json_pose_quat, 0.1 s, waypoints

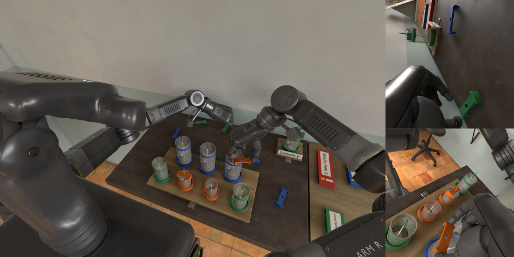R 393 -167 164, -8 -4 -100, -37 93 -1, 32, tips 15 14 125, 14 76 125, 7 45 64, -10 42 57, -22 41 52. L 680 -43 45, 58 -12 -81, 20 98 0, 15, tips 14 -26 124, 15 -68 125, 7 -44 74, -10 -40 66, -22 -39 60. Base. Camera -5 -198 652, 66 32 -68, 39 -92 -6
{"right": {"position": [0.393, -0.167, 0.164], "rotation": [0.041, 0.191, -0.981, 0.013], "gripper": 0.032, "thumb": [0.015, 0.014, 0.125], "index": [0.014, 0.076, 0.125], "middle": [0.007, 0.045, 0.064], "ring": [-0.010, 0.042, 0.057], "little": [-0.022, 0.041, 0.052]}, "left": {"position": [0.680, -0.043, 0.045], "rotation": [0.307, 0.095, 0.946, -0.032], "gripper": 0.015, "thumb": [0.014, -0.026, 0.124], "index": [0.015, -0.068, 0.125], "middle": [0.007, -0.044, 0.074], "ring": [-0.010, -0.040, 0.066], "little": [-0.022, -0.039, 0.060]}, "base": [0.000, 0.000, 0.000]}

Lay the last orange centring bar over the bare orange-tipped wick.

{"right": {"position": [0.349, -0.113, 0.168], "rotation": [0.043, 0.076, -0.996, 0.002], "gripper": 0.017, "thumb": [0.015, 0.022, 0.124], "index": [0.015, 0.069, 0.124], "little": [-0.021, 0.041, 0.052]}, "left": {"position": [0.679, -0.043, 0.046], "rotation": [0.307, 0.092, 0.947, -0.031], "thumb": [0.014, -0.025, 0.124], "ring": [-0.010, -0.040, 0.065], "little": [-0.021, -0.039, 0.060]}}
